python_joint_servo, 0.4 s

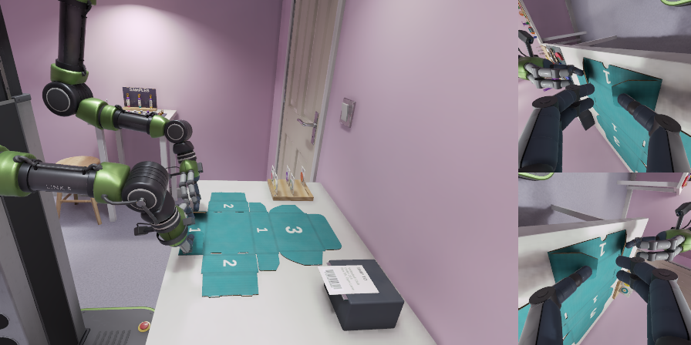R joints -3 -22 105 13 -66 -93, 366 -73 876, 17 80 -58, -24 60 76, 34, tips 0 -27 144, 12 24 146, -12 24 146. L joints -8 -22 105 11 -65 -87, 365 53 876, 18 -80 -58, 23 61 -76, 32, tips 0 27 144, 12 -22 145, -12 -22 145. Torso joints 757. Base. Camera 455 -700 1304, 12 91 -39, 99 -10 7
right.servo_j([-0.053, -0.380, 1.835, 0.229, -1.159, -1.618])
right.gripper.move(0.034)
right.move_thumb(0.000, -0.027, 0.144)
right.move_index(0.012, 0.024, 0.146)
right.move_middle(-0.012, 0.024, 0.146)
left.servo_j([-0.143, -0.383, 1.836, 0.197, -1.135, -1.510])
left.gripper.move(0.032)
left.move_thumb(0.000, 0.027, 0.144)
left.move_index(0.012, -0.022, 0.145)
left.move_middle(-0.012, -0.022, 0.145)
torso.move(0.757)
base.move(0.000, 0.000, 0.000)

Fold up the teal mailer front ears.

right.servo_j([-0.047, -0.352, 1.735, 0.283, -1.095, -1.667])
right.gripper.move(0.041)
right.move_thumb(0.000, -0.030, 0.147)
right.move_index(0.012, 0.028, 0.147)
right.move_middle(-0.012, 0.028, 0.147)
left.servo_j([-0.138, -0.356, 1.737, 0.248, -1.063, -1.547])
left.gripper.move(0.040)
left.move_thumb(0.000, 0.029, 0.146)
left.move_index(0.012, -0.028, 0.147)
left.move_middle(-0.012, -0.028, 0.147)
